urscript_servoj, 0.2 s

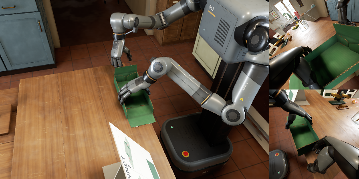R joints 26 37 -23 112 61 -97 14, 500 -148 91, -44 -1 -90, 72 59 -37, 45, tips 17 16 124, 26 77 125, 6 78 125, -15 78 121. L joints 16 24 -44 116 4 -82 54, 510 47 40, -2 -9 -100, -100 4 2, 96, tips 17 25 116, 30 -117 115, 6 -116 119, -19 -115 116. Torso joints 651. Base. Camera 733 749 799, -22 -68 -70, -96 27 3
servoj([0.4523, 0.6526, -0.3981, 1.9488, 1.0621, -1.6911, 0.2465]) # right
rq_move(134) # right
set_thumb([0.017, 0.016, 0.124]) # right
set_index([0.026, 0.077, 0.125]) # right
set_middle([0.006, 0.078, 0.125]) # right
set_ring([-0.015, 0.078, 0.121]) # right
servoj([0.2711, 0.4210, -0.7628, 2.0309, 0.0630, -1.4331, 0.9387]) # left
rq_move(0) # left
set_thumb([0.017, 0.025, 0.116]) # left
set_index([0.030, -0.117, 0.115]) # left
set_middle([0.006, -0.116, 0.119]) # left
set_ring([-0.019, -0.115, 0.116]) # left
set_torso([0.651])
set_base([0.000, 0.000, 0.0000])

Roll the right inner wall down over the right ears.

servoj([0.4663, 0.6363, -0.4135, 1.9411, 1.0615, -1.6918, 0.2529]) # right
set_middle([0.006, 0.079, 0.125]) # right
set_ring([-0.016, 0.079, 0.121]) # right
servoj([0.2697, 0.4202, -0.7641, 2.0237, 0.0640, -1.4306, 0.9403]) # left
set_thumb([0.016, 0.014, 0.120]) # left
set_index([0.034, -0.111, 0.119]) # left
set_middle([0.006, -0.109, 0.121]) # left
set_ring([-0.024, -0.112, 0.117]) # left
set_base([0.000, 0.000, -0.0002])
